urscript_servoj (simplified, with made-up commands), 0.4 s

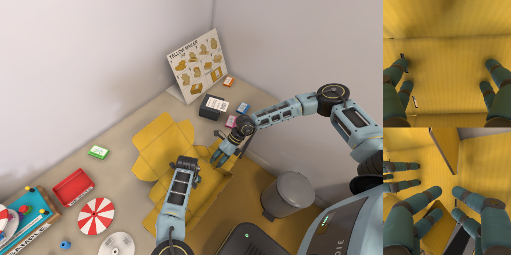R joints 87 52 -112 101 -74 39 -53, 477 -120 829, 10 53 -84, 2 -85 -53, 12, tips 19 -14 132, 19 14 131, -19 14 131, -19 -14 131. L joints 86 14 -111 74 -87 67 -31, 507 48 795, 0 -1 -100, -2 -100 1, 105, tips 19 60 131, 19 -61 131, -19 -60 131, -19 59 131. Torso joints 673. Base. Camera 331 249 1595, 38 -46 -80, -75 -66 3
right: servoj([1.5187, 0.9037, -1.9601, 1.7697, -1.2857, 0.6847, -0.9211])
right: rq_move(227)
right: set_thumb([0.019, -0.014, 0.132])
right: set_index([0.019, 0.014, 0.131])
right: set_middle([-0.019, 0.014, 0.131])
right: set_ring([-0.019, -0.014, 0.131])
left: servoj([1.5006, 0.2527, -1.9448, 1.2944, -1.5246, 1.1690, -0.5466])
left: rq_move(15)
left: set_thumb([0.019, 0.060, 0.131])
left: set_index([0.019, -0.061, 0.131])
left: set_middle([-0.019, -0.060, 0.131])
left: set_ring([-0.019, 0.059, 0.131])
set_torso([0.673])
set_base([0.000, 0.000, 0.0000])

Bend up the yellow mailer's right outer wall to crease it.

right: servoj([1.5654, 1.2391, -2.0629, 2.0705, -1.5345, 0.5925, -0.8416])
right: rq_move(178)
right: set_thumb([0.019, -0.025, 0.132])
right: set_index([0.019, 0.025, 0.132])
right: set_middle([-0.019, 0.026, 0.131])
right: set_ring([-0.019, -0.025, 0.131])
left: servoj([1.4853, 0.2484, -1.9562, 1.2915, -1.5353, 1.1545, -0.5441])
left: rq_move(19)
left: set_index([0.019, -0.058, 0.132])
left: set_middle([-0.019, -0.059, 0.131])
left: set_ring([-0.019, 0.058, 0.132])
set_torso([0.672])
set_base([0.000, 0.000, -0.0001])
